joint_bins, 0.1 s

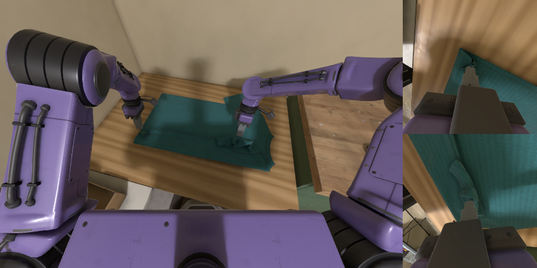R joints 130 25 30 100 -16 -74 -17, 453 -178 81, -29 6 -96, 90 -32 -29, 0. L joints 130 -10 -16 88 33 -71 95, 500 305 71, -28 10 -96, 96 -1 -28, 0. Torso joints 705. Base. Head 0 58. Camera 119 0 606, 53 0 -85, 0 -100 0

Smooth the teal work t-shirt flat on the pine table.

135 126 126 143 116 143 133 0 134 131 129 140 125 144 113 0 128 128 128 128 128 128
